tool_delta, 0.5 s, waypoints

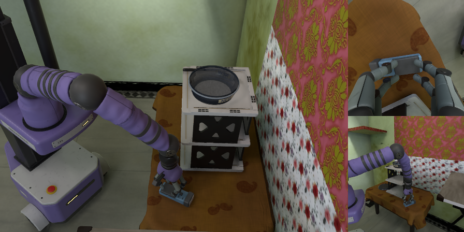R -6 1095 709, 3 100 1, -82 2 57, 33, tips 18 -25 146, 18 25 147, -18 24 147, -18 -24 146. Camera 1146, 0 71 71, 100 -1 0

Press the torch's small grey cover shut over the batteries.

R498502501497503486499t500500500i500500500m500501500r500499500
